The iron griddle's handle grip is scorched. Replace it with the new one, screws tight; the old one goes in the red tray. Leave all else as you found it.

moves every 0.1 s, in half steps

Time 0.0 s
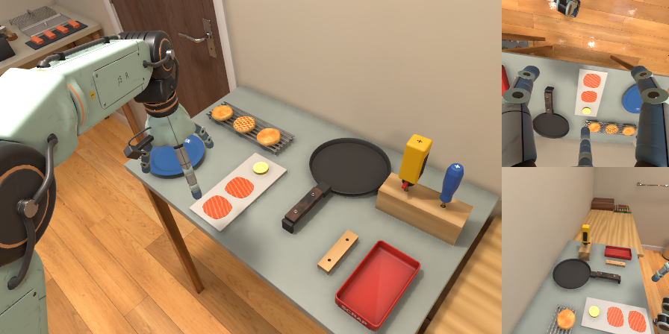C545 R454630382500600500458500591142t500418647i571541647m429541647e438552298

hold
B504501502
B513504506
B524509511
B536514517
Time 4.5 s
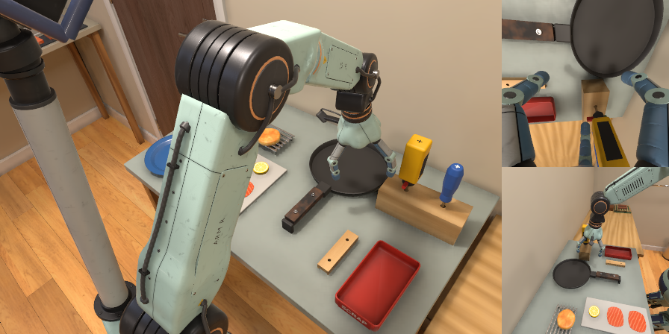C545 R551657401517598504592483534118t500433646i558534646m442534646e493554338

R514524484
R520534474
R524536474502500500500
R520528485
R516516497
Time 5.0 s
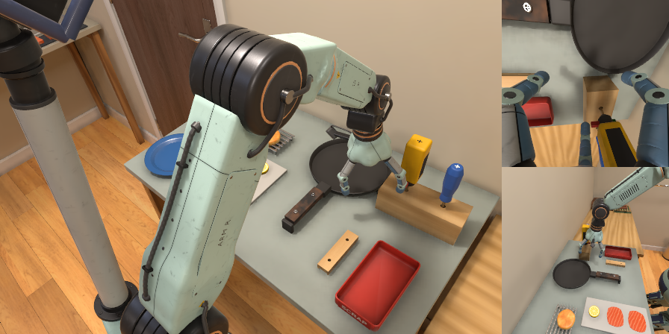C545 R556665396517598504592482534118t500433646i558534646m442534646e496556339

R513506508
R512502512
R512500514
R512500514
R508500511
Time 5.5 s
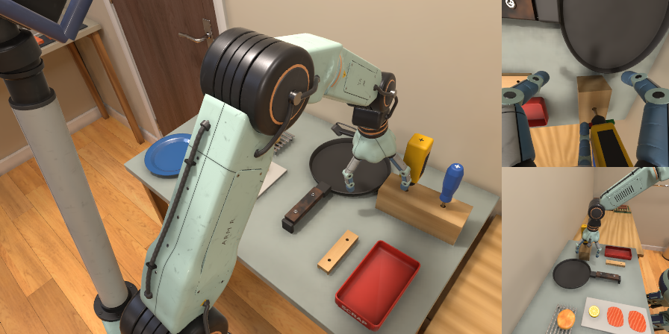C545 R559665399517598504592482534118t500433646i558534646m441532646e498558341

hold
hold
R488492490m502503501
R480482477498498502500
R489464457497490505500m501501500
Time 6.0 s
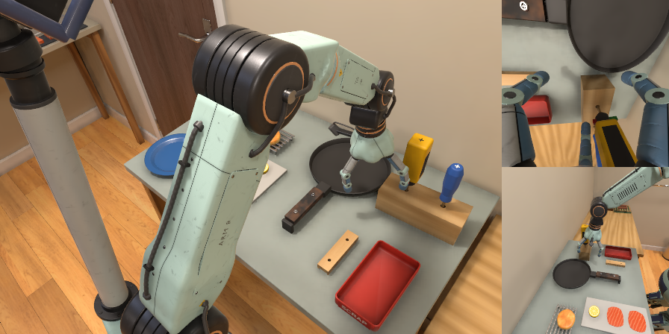C545 R557662396516599504592483536119t500433646i558534646m442535647e497557339

R507446444495480507500t500507500i494497500m505496500
R528434445493472509500t500512500i489494500m509493500
R543428453493468509500t500511500i489493500m510493500
R551426480494466511500t500507500i489493500m510494500
R556424507494464511500t500504500i489493500m510494500
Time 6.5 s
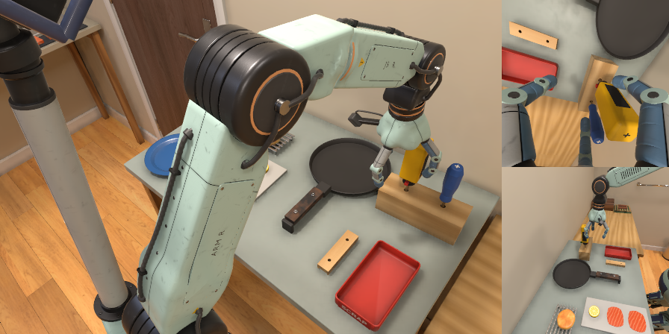C545 R566643385507600503579493561091t500445646i545526646m454527647e496553331

R557430529494466511500t500504500i490494500m510494500
R551440540495470509500t500506500i495498500m504498500
R538458536497478507500t500508500i496498500m504498500
R525474526497486505500t500502500i499500500m501499500
R512488514498494502500t500508500i487493498m513492498
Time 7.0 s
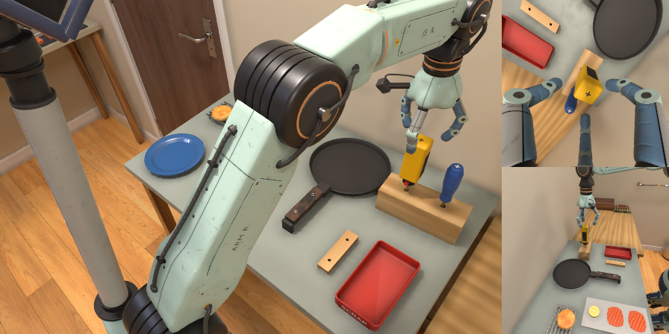C545 R576630393500600500564501577074t500452646i537521646m461522647e507563339

R505498505500498500500t500505500i499499500m503499500
hold
Ri505503501
R500504502m498501500
R500518502
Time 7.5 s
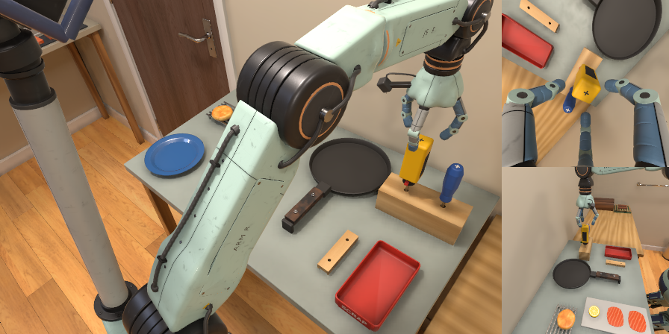C545 R576631393500600500564500577068t500457646i536521646m464521647e508564340

R500538502502498500500t500505500i496498500m504497500
R500562502
R498580500t500505500i496497500
R498586500t500505500i496497500m504497500
R500576500t500505500i496497500m504498500
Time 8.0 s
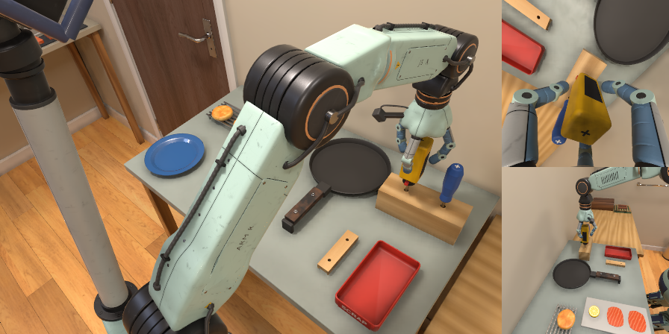C545 R576650394500600500563500578055t500464647i531518647m469517647e510565341

R500558500t500505500i496498500m504498500
R500538500t500505500i496498500m505498500
R500518500t500505500i496498500m504498500
Rt500505500i500501500m501500500
Rt500505500i500501500m499500500
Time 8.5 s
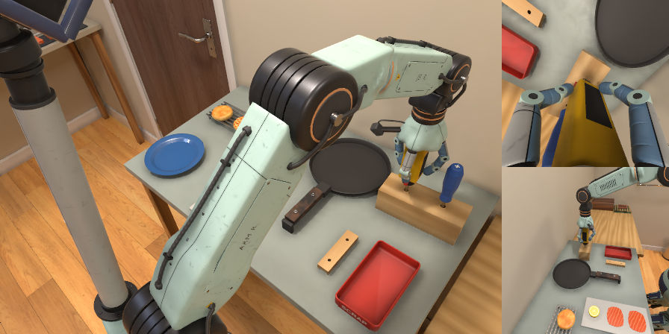C545 R576657394500600501563499578046t500471647i528516647m473516647e511567343

Rt500505498i492496497m508495497
R500502500t500517493i475486489m524486489
Rt500527485i463479477m537479477
Rt500530483i461478473m539479473
Ri462479474m539480474
R500496500t500529484
R500482500
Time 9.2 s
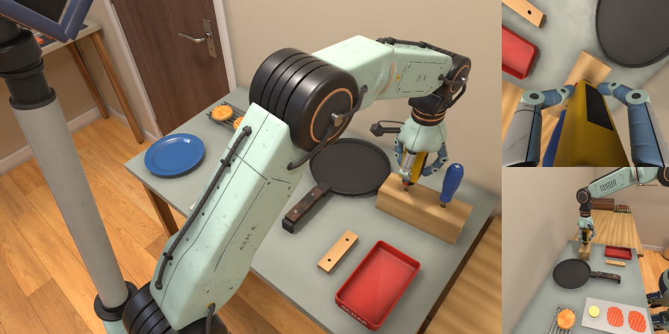C545 R576658393500600501563500578039t500475645i526514645m475513646e511567343

R500462500
R500436500
R498414498502500498500
R485410496502502500500
R467420495502504500500
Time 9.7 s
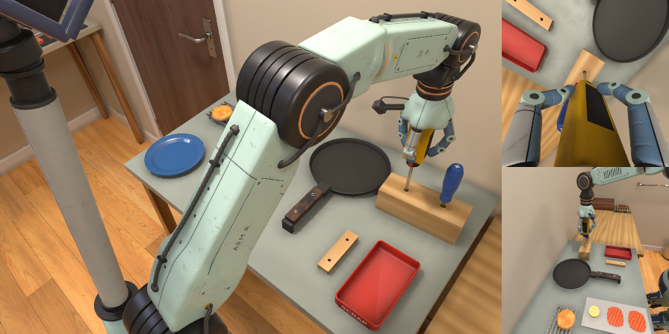C545 R576642393501600502563498577039t500475645i526514645m475513646e507563339

R437454496500508500500
R412490494500510500500i461480474m539481474
R399502492500512500500
R397504490500512500500
R401504492500512502500
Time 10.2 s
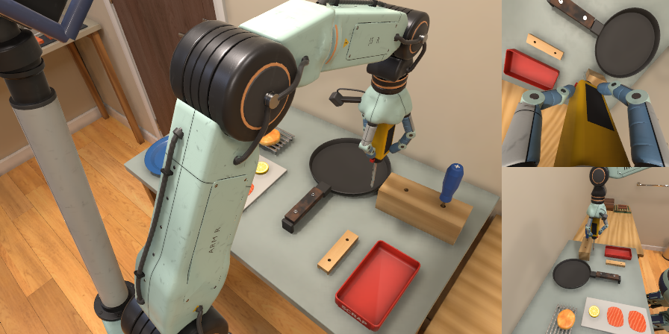C545 R555635392502600502570497571039t500475645i526514645m475514646e491551331

R404504493500512502500
R402504494500512502500
R399504492498512502500
R399504492498512502500
R406506493500512502500
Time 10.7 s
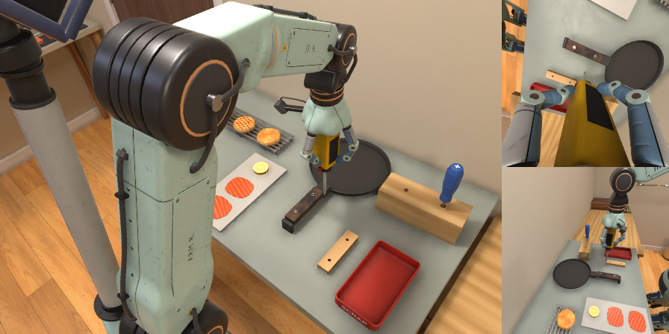C545 R524637390502600502578498562039t500475645i526514645m475514646e478544321

R418518495500510502500t500528485i461481474m539482474
R436530494500506502500
R465534498500504502500
R488530500
R498518500
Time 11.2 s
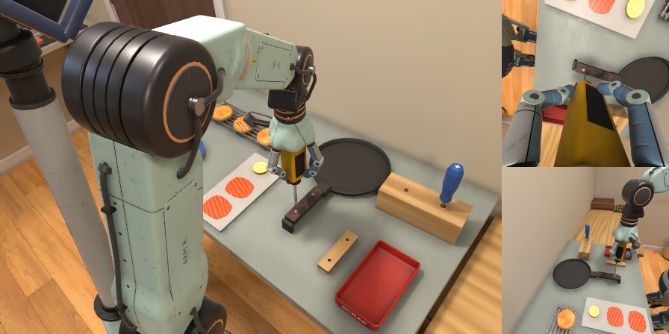C545 R510645389501600502582498557039t500475645i526514645m475514646e475543318

hold
hold
R500500498
R500508498
R499514496
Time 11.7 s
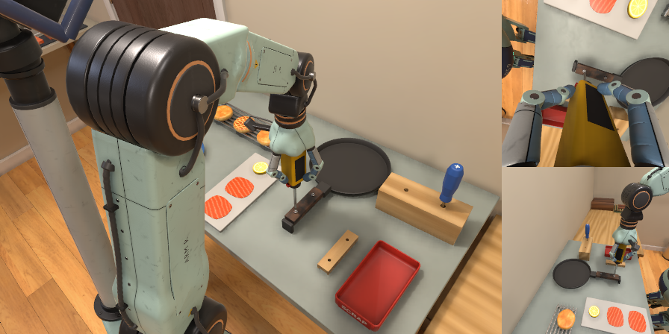C545 R510647388501600502582498557039t500475645i526514645m475514646e476543319

R500512498
R500510498i460482474m540482474
R500508500
R500510500
R500510500
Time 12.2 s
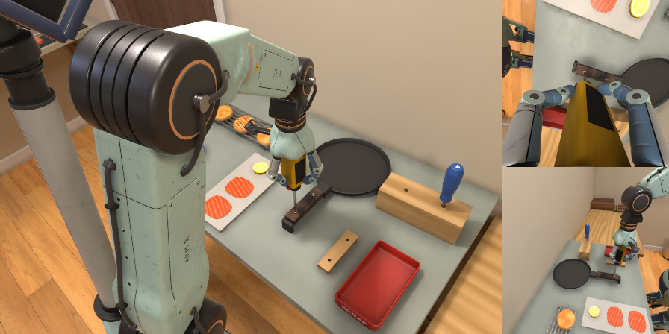C545 R510649388501600502582498557039t500475645i526515645m475514646e476544319

hold
hold
hold
hold
Rt500526486m540483473
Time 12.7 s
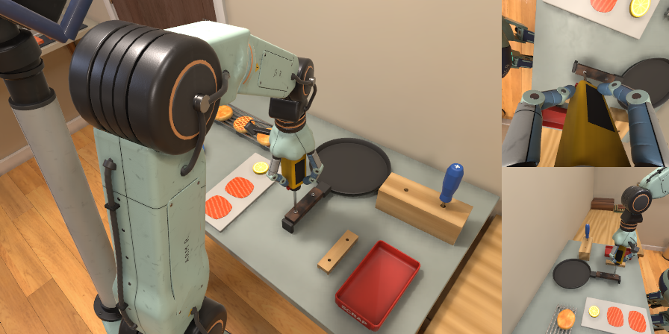C545 R510649388501600502582498557039t500475645i526515645m475514646e476544319

hold
hold
hold
hold
Ri459481473
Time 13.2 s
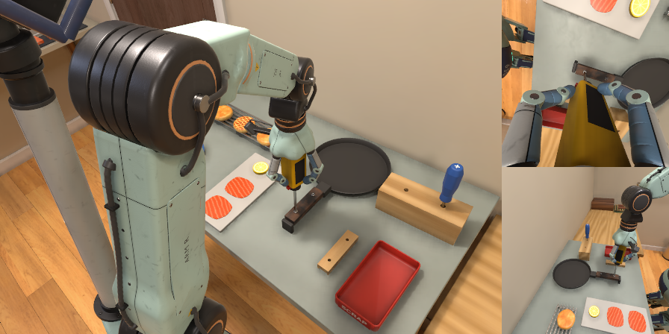C545 R510649388501600502582498557039t500475645i526515645m475514645e476544319

R500508500
hold
hold
R500510500
hold
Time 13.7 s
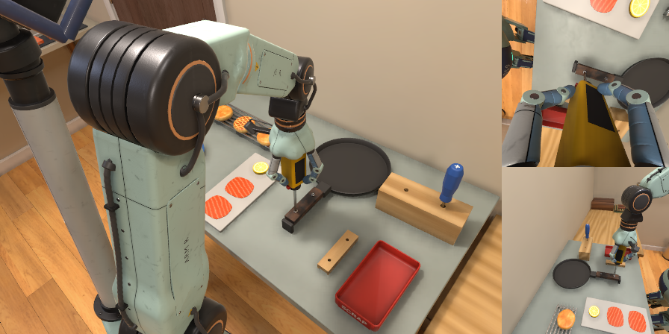C545 R510649388501600502582498557039t500475645i526514645m475514645e476544319

R500510500
hold
hold
hold
R500510500
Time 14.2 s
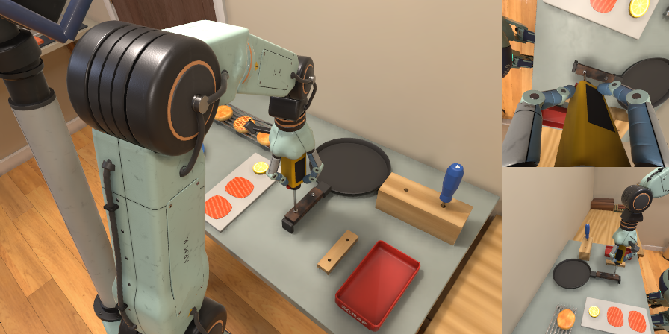C545 R510648388501600502582498557039t500475645i526514645m475514645e476544319

hold
Rt500525487m541483473
hold
hold
hold
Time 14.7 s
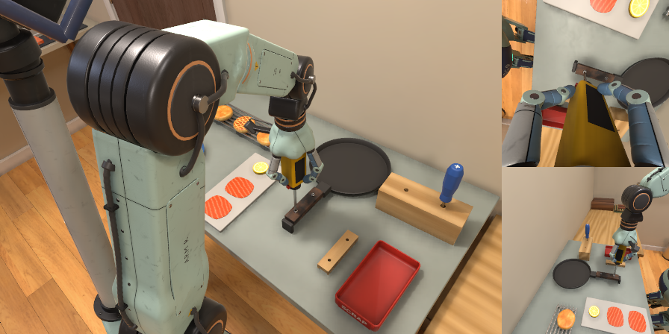C545 R510648388501600502582498557039t500475645i526514645m475514645e476544319

R500510500
hold
hold
hold
hold
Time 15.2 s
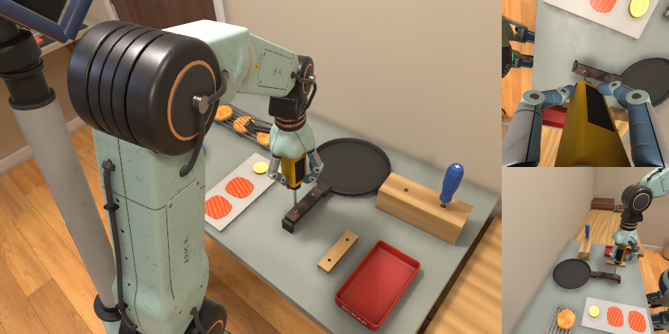C545 R510648388501600502582498557039t500475645i526514645m475514645e476544319

hold
hold
hold
R500490500
R503472504
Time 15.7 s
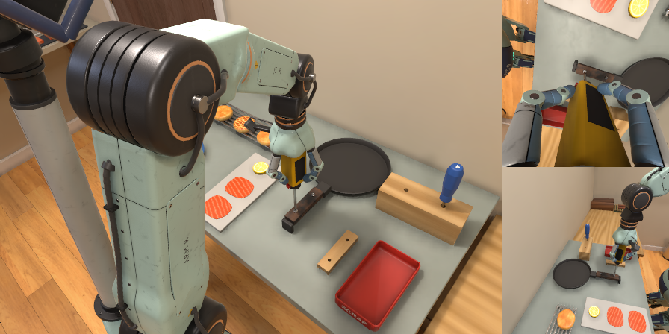C545 R510647388501600502582498557039t500475645i526514645m475514646e476544319

R520468521t500524488i458482473m542484472
R537480541
R549494553
R549506553i459483474m541484473
R532514535
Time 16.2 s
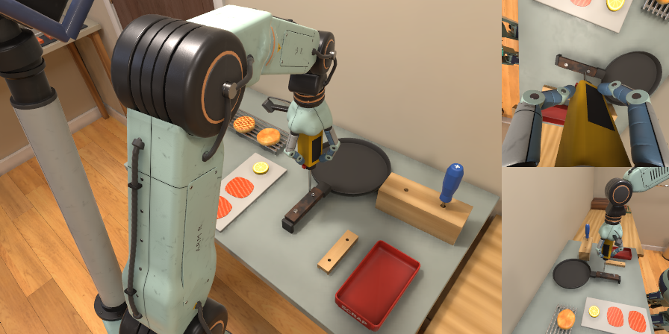C545 R521644400501600502582499557039t500475645i526515646m475515646e481547328

R515518516
R505510503i458482473
R500502500
hold
hold
hold
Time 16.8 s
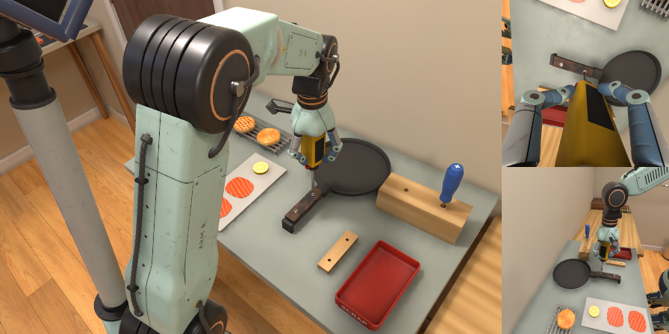C545 R522647401501600502582498557039t500475645i526514646m475514646e483548331

R500504500502498500500
R502510500
R502512500
R500512500
R498510500
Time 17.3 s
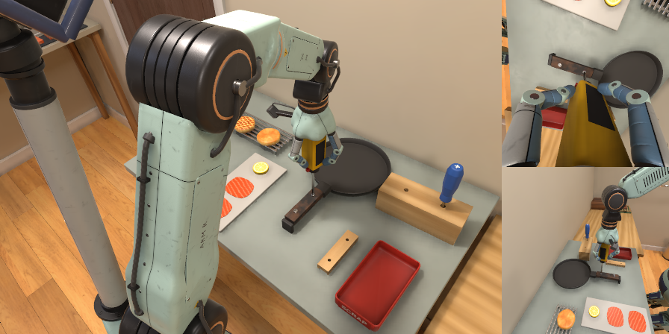C545 R522649401501600503581498558039t500475645i526514646m475514645e483548331

R498510500
hold
hold
Rt500523489i458483473
hold
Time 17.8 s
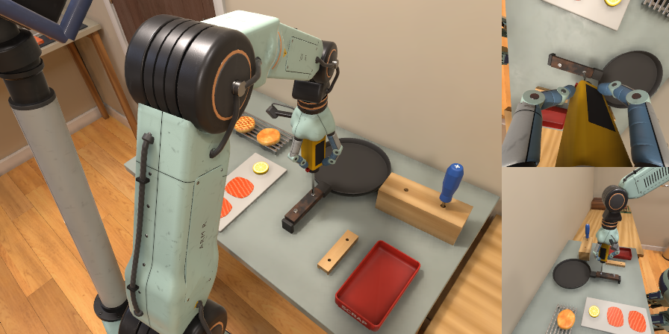C545 R522649401501600503582497558039t500475645i526515645m475514645e483548331

hold
hold
hold
hold
R500510500
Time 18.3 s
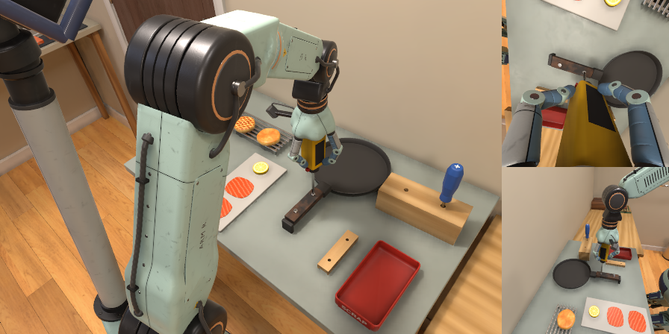C545 R522649401501600503582497558039t500475645i526515645m475514645e483548331

hold
R500510502
hold
R500510500
hold
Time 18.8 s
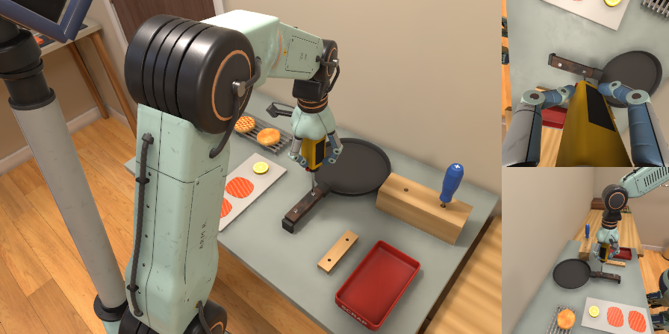C545 R522649401501600503582497558039t500475645i526515645m475514645e483548331

hold
hold
Rt500522489i458484473m541485473
hold
R500510502
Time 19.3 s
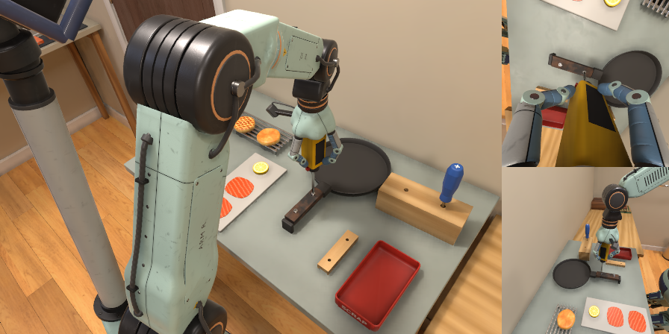C545 R522648401501600503582497558039t500475645i526515645m475514645e483548331

hold
R500512500
hold
hold
hold
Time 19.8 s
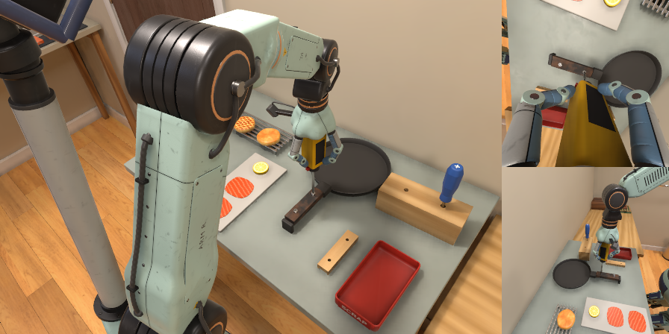C545 R522648401501600503582497558039t500475645i526515645m475515645e483548331

Rt500521490
R498510500
hold
hold
hold
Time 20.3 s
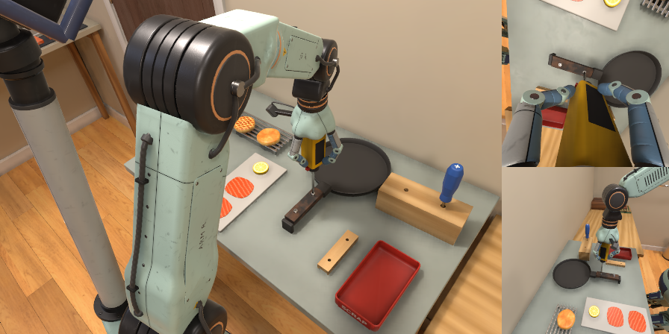C545 R522648401501600503582497558039t500475645i526515645m475515645e483548331

R500506500
R500486500
R506464501
R532448497500496500500
R562448492498492500500
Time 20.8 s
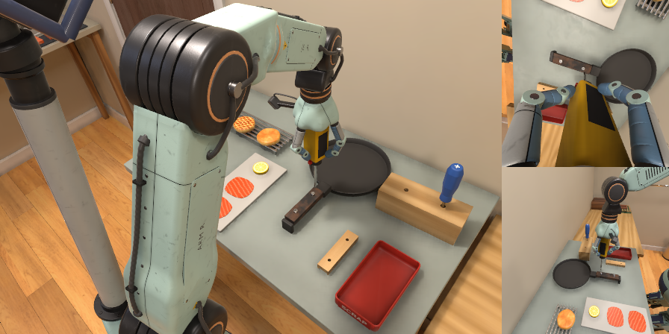C545 R525642401501600503581497559040t500475645i526515646m475515646e483548329

R585466488498490500500
R597484486500488500500
R603490485500486500500
R605492483500486498500
R605492485500486498500
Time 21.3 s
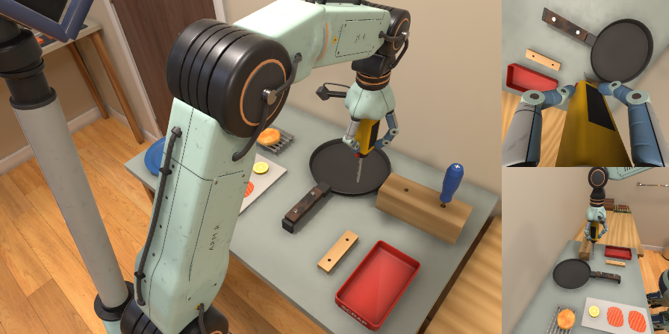C545 R551636397500600502573498568040t500475645i526515646m475515646e493553334

R605492485500486498500
R599498486500488498500
R589504486500488498500
R553518491500492498500t500520491i458485473m542486473
R522528496
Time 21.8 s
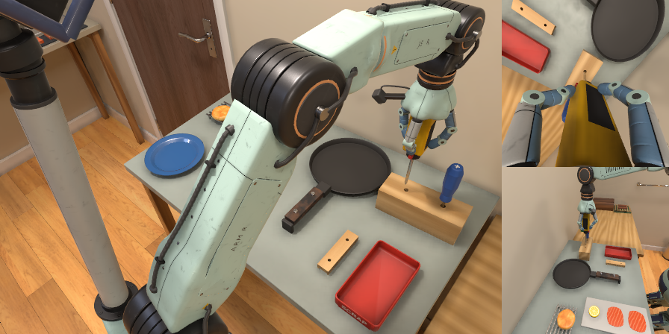C545 R575637393500600502565498576040t500475645i526515646m475515646e507562339

R506518499
R500504500
hold
hold
hold
hold
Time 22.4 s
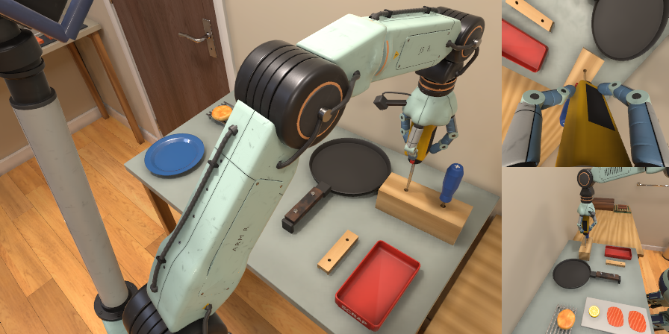C545 R576640393501600502565498576040t500475645i526515646m475515646e508563339

R500508500502498502500
R498518500
R498530500
R498536500
R500548500
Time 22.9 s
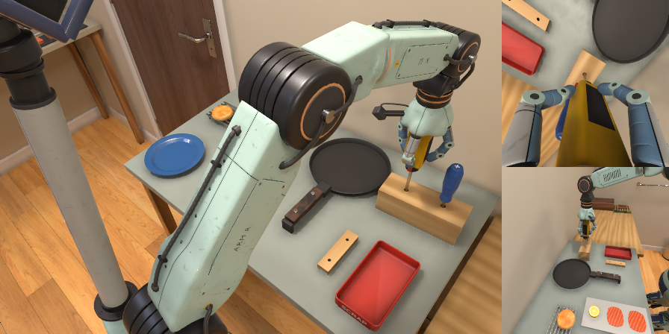C545 R576648393500600503564498576040t500475645i526515646m475515646e509564340

R500558500
R500548500
R498532500
R498516498
Ri457486473
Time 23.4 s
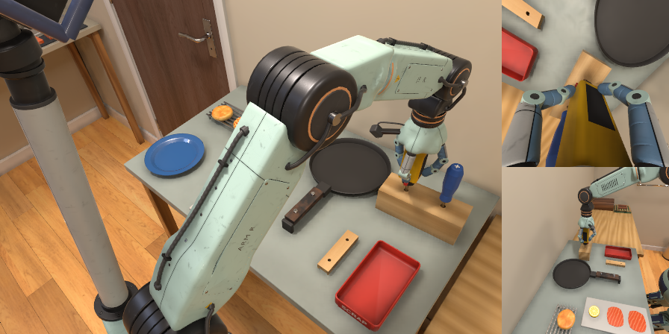C545 R576658393500600503564498576040t500475645i526515646m475515646e511566342

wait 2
R500498500t501514495i466488482m535488481
Rt500500502i480494494m520494494
Rt500471507i510510506m489510506
Rt500453504i533521504m466521504
Rt500451499i542524500m458524500
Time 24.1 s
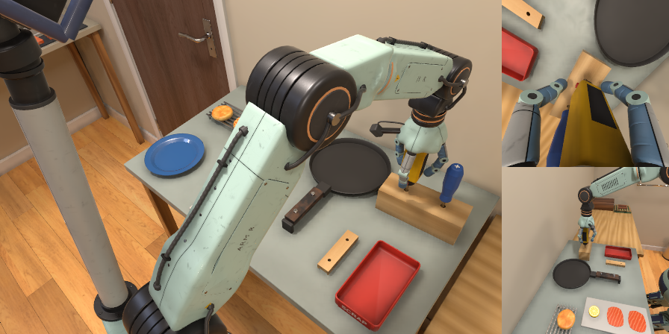C545 R576657393500600503564497576057t500460651i530519649m471519649e511566341

Rt500470495i534517496m466517496
Rt500486496i518509495m481509495
hold
hold
R500484500t500499499
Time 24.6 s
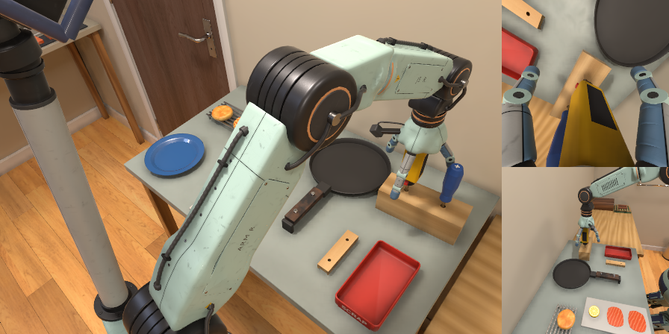C545 R576657393500600503564498576142t500418647i570541647m430541647e511566341

R500464500
R500438500
R500418500
R500408500
R496408499
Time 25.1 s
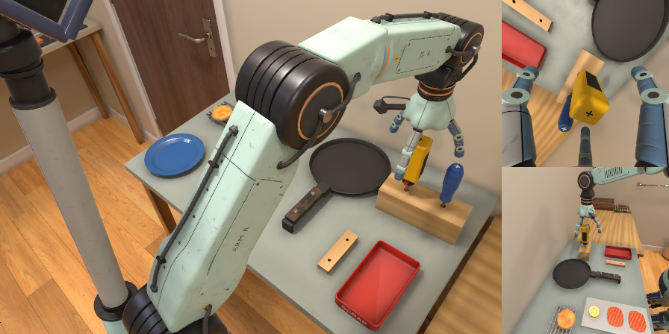C545 R576639393500600503564497576142t500418646i570541647m429541647e507563339

R470422493500506500500
R443448485498512502500t500506500i495497500m505497500
R422480480498516502500t500513500i490494500m510494500
R410508482498520500500t500512500i490494500m510495500
R411532488498522500500t500510500i491495499m509495499
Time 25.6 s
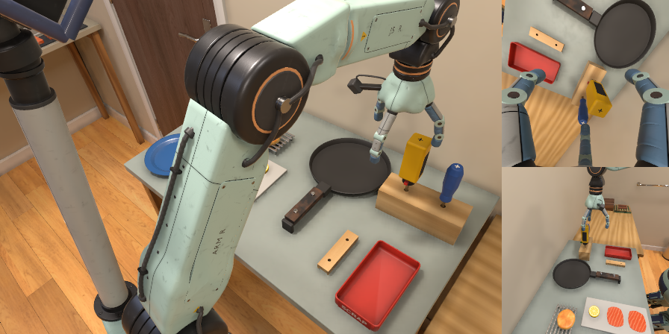C545 R562628389500600503572498570130t500427647i563537647m437536647e494552331

R416548493498520502500t500506500i491495499m509495499
R420558497498520502500t500505500i491494500m509494500
R423562498500520502500t500505500i490494500m510494500
R427564498500520502500t500506500i489494500m511494500
R427568500498520502500t500508500i490494500m510494500
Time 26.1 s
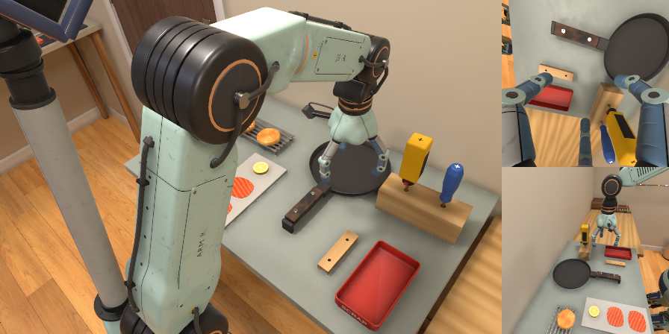C545 R537645388500600501585499552098t500439647i547527647m453527647e485548327

R427570502498520502500t500508500i490494499m510494499
R429568501500518500500t500508500i490494494m510494494
R429568499500518500500t500508500i490494491m510494491
R431566499500518502500t500509500i489494488m512494488
R437568500500518502500t500511495i490494491m510494491
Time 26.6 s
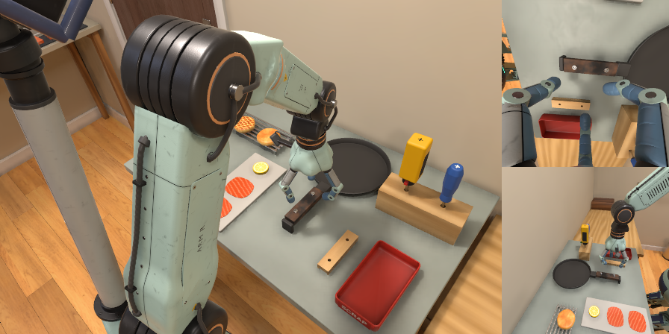C545 R518664388500600500593500536063t500452647i531518638m469518638e483548329

R447566500500514500500t500512491i491495495m510495495
R468552501500508500500t500512488i491495498m508495498
R486536500500504502500t500513490i495497499m505497499
R496518501t500510494i495497500m504497500
R500506500t500507498i496498500m504498500
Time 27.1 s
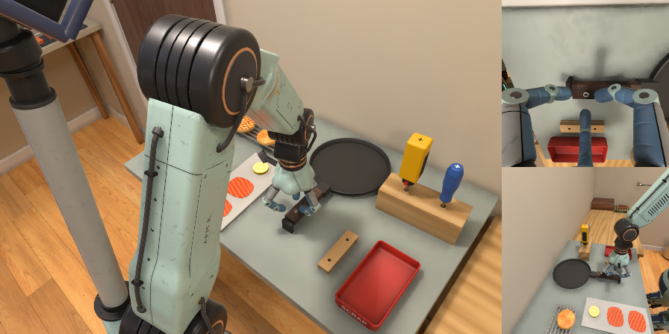C545 R510677389500600500596500528033t500471633i520511632m480511632e484550335

Rt500505499i496498500m504498500
Rt500504500
Rt500506500
R500504500t500503500i498499499m501499499
R500514500500500498500t500503500i500500501m501500500
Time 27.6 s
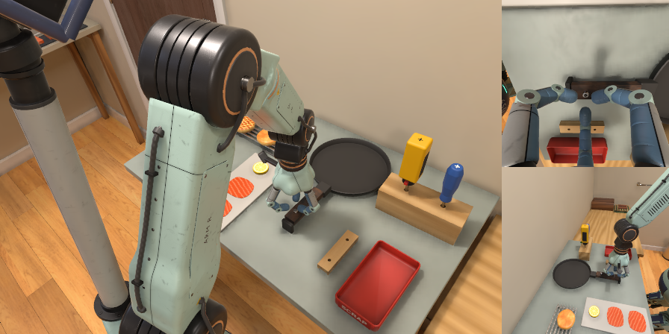C545 R510677389500600500596500528022t500479633i516509632m484509632e485550336

R500520500t500504500i496498500m504498500
R500520500t500505500
R500516500t500505500i496497500m504498500
Rt500504500i496497500m504497500
Rt500504500i496497500m504497500
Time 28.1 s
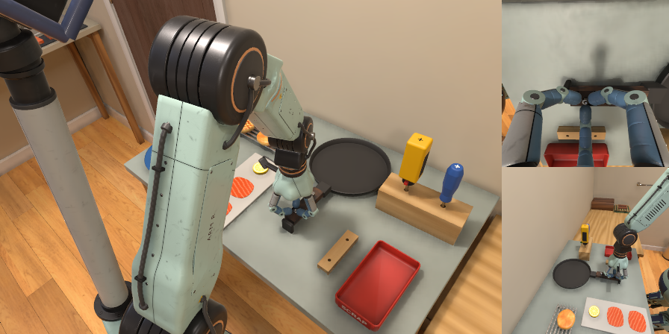C545 R510681389500600500596500528013t500485632i512507633m488507632e486552338

Rt500504500i495498500m504497500
R500500500t500504500i495498500m499500500
Rt500504500i500500499m499501499
Rt500505500m500501499
Rt500501499i496498497m505498498
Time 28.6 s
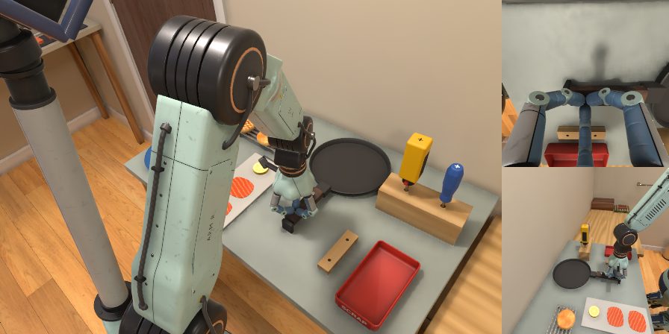C545 R510681389500600500596500528006t500490633i509505633m489506633e486552338

Rt500501498i493496496m507496497
hold
hold
Ri494498497m506498497
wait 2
R500496500
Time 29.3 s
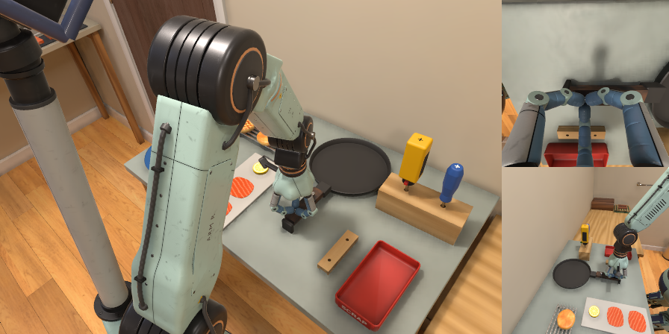C545 R510681389500600500596500528005t500490632i509504633m490505633e486552338

R500486500
R502468498t500503498i493499496m507498496
R505454493
R517460469
R533472440
